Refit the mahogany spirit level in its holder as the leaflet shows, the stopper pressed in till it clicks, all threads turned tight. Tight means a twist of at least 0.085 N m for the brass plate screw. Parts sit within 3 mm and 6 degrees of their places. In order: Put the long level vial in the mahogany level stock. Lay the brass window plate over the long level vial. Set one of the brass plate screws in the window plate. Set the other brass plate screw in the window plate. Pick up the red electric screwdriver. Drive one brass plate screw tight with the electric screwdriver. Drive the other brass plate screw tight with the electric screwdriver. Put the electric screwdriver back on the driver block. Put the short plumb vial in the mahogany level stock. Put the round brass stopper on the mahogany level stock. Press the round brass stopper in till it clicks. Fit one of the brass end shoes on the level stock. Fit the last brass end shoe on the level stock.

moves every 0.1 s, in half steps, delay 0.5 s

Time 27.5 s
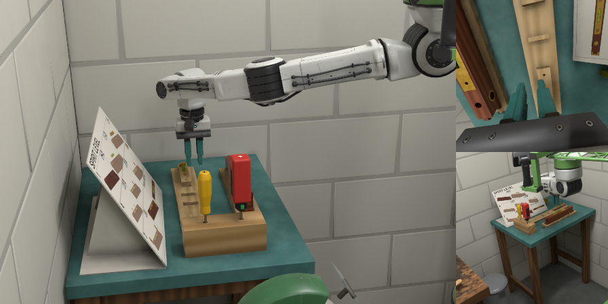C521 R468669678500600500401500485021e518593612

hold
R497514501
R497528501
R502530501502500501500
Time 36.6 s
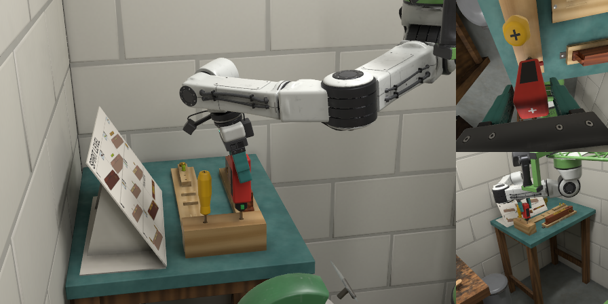C521 R502643590522598503484501599062e551583532

hold
hold
hold
hold
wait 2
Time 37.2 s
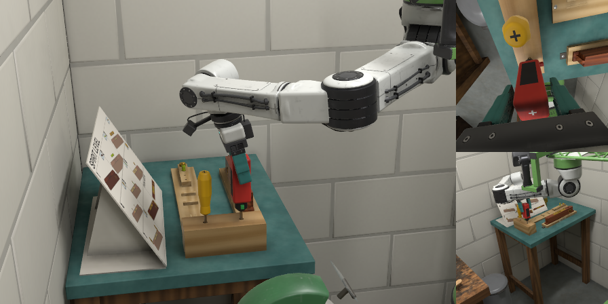C521 R502643590522598503484501599062e551583532

hold
R500480500
R500458500
R500440500
R500434500e498462499
R500432500e498458499
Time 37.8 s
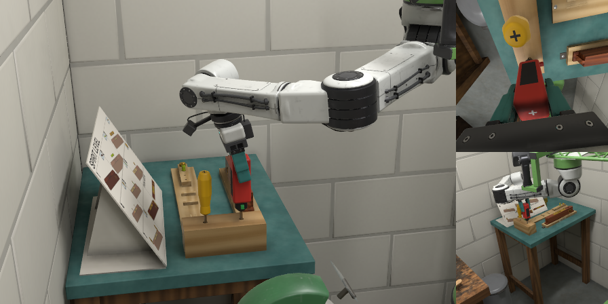C521 R502643590522598503484501599046e551583532

R500436506e497458501
R499450536
R498464570
R497480595
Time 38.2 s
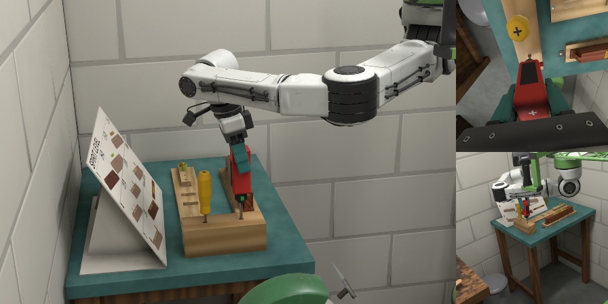C521 R502636589522598503484501599046e551580532

R497490606e443494557
R497496611e443494563
R495498610e441500573
R495498610e446500578
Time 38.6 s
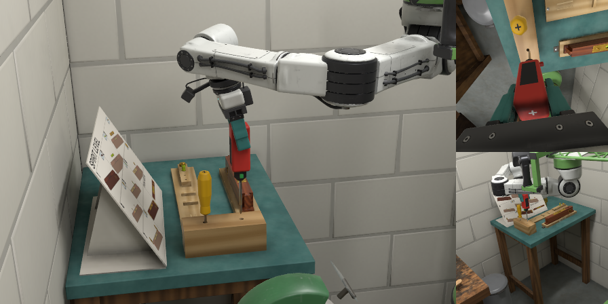C521 R502623592522598503484500599046e549572533

R496496613e449496579
R497496611e452502584
R495494610e456494590
R495500610e461496592
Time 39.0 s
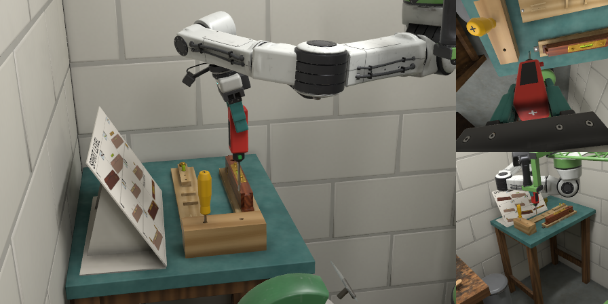C521 R502621614522598503484501599046e537571546

R495498610e466498596
R496496608502500501500e473498597
R497502600e479500591
R498506577
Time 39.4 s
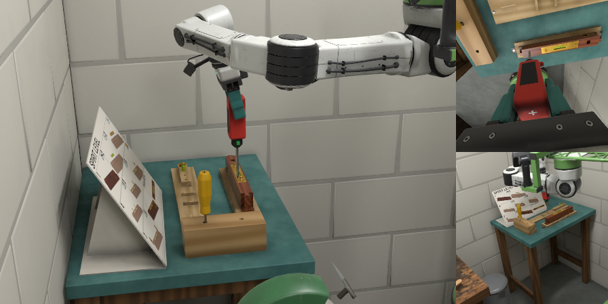C521 R501620638522597503484501599046e525571563

R499510551
R499508523
hold
hold
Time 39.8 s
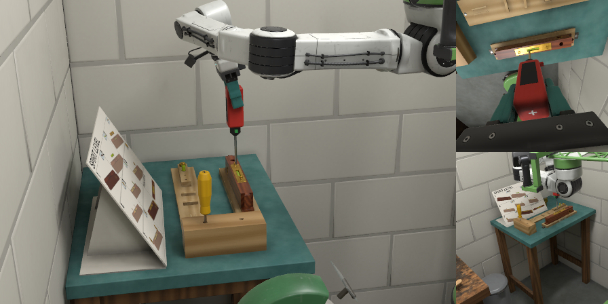C521 R500621662522597503484501599046e518570584

hold
R500506500
R500514500501500498500
R500516500
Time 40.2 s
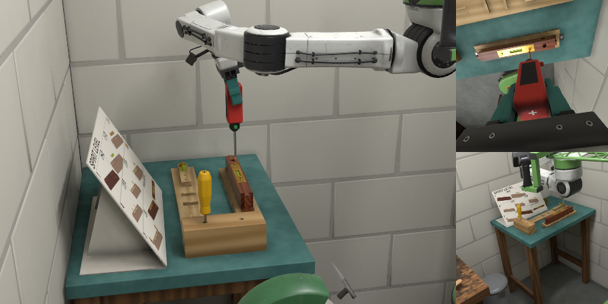C521 R500623674522597503484500599046e516571595

R500512500
R502508501
R502510501500500500500
hold
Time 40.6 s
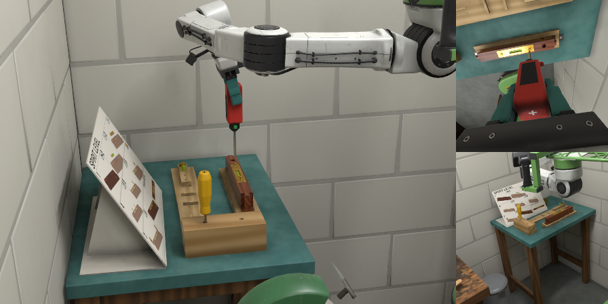C521 R500623674522597503484500599046e516572595

hold
hold
hold
R503510499
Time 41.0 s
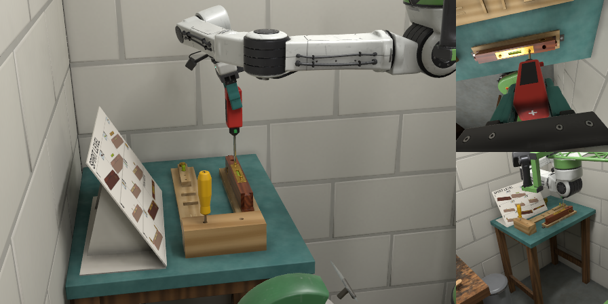C521 R500626674522597504484500599046e516574595

hold
hold
R500508500
hold
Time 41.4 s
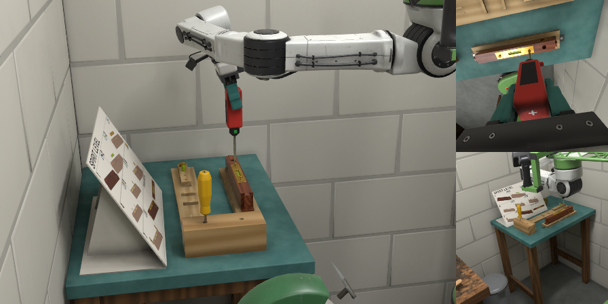C521 R500626674522597504484500599046e516574595

hold
hold
hold
hold
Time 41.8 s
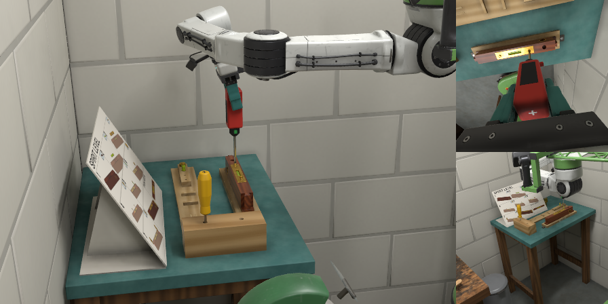C521 R500627674522597504484499599046e516574595

hold
R502508501
hold
hold
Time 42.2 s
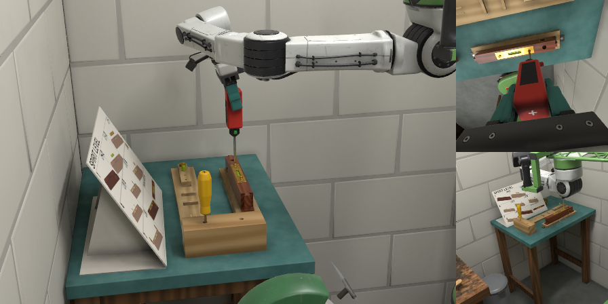C521 R500627674522597504484500599046e516574595

hold
hold
hold
R501506498
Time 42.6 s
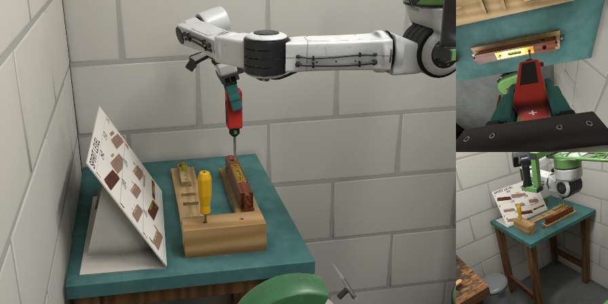C521 R500627674522597504484500599046e516574595

hold
hold
R502506501
hold
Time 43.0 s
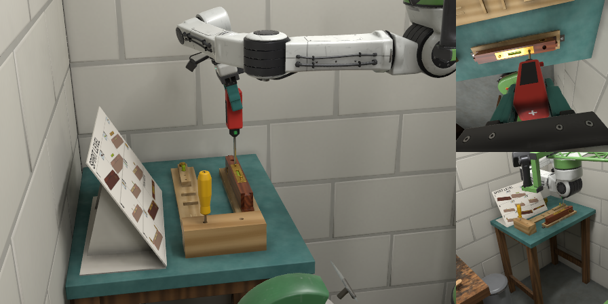C521 R500627674522597504484500599046e516574595

hold
hold
R500506500
hold
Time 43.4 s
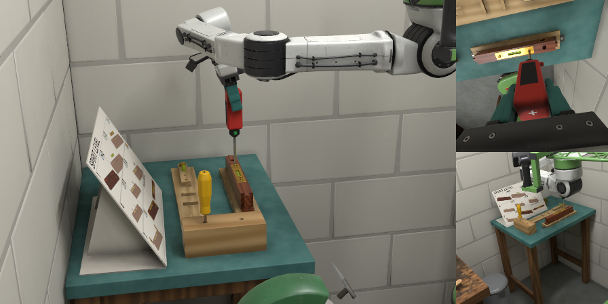C521 R500627674522597504484499599046e516575595

hold
hold
hold
hold
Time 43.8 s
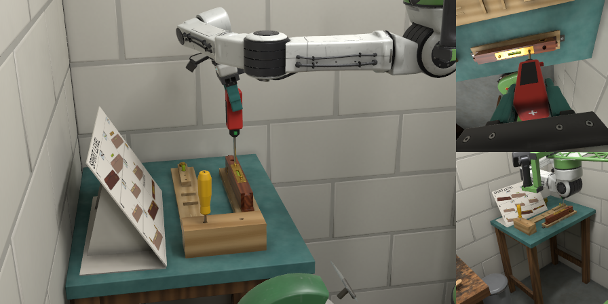C521 R500627674522597504484500599046e516574595

hold
hold
hold
R503506499
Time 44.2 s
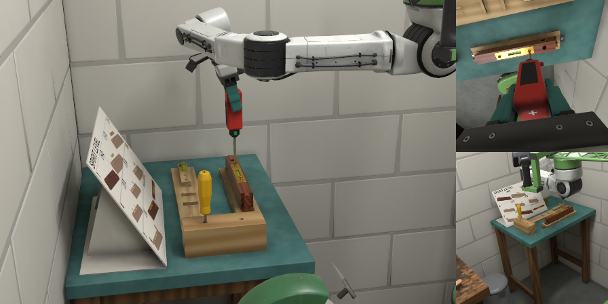C521 R500627674522597504484500599046e516575595

hold
R500506500
hold
hold
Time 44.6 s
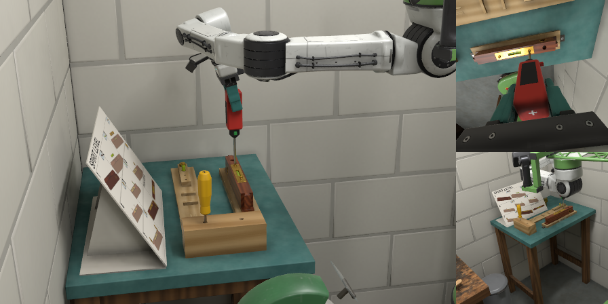C521 R500628674522597504484500599046e516575595

hold
hold
hold
hold
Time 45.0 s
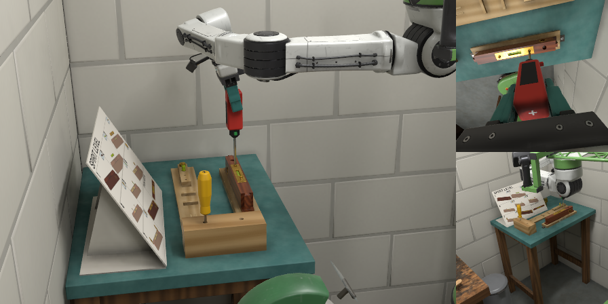C521 R500628674522597504484499599046e516575595

hold
hold
R503506499
hold
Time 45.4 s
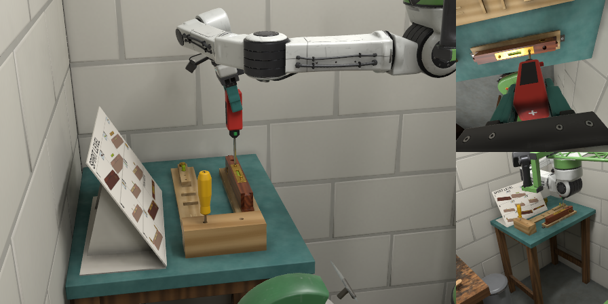C521 R500628674522597504484500599046e516575595

hold
R500506500
hold
hold
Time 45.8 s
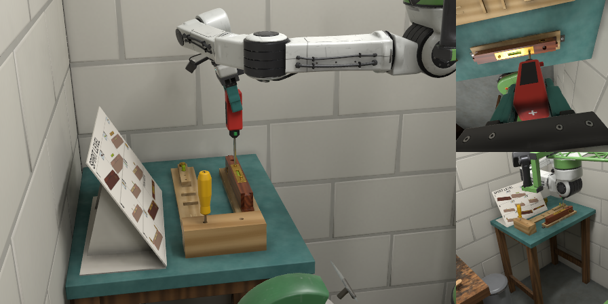C521 R500628674522597504484500599046e516575595

hold
hold
R503504499
R502502501500502500500
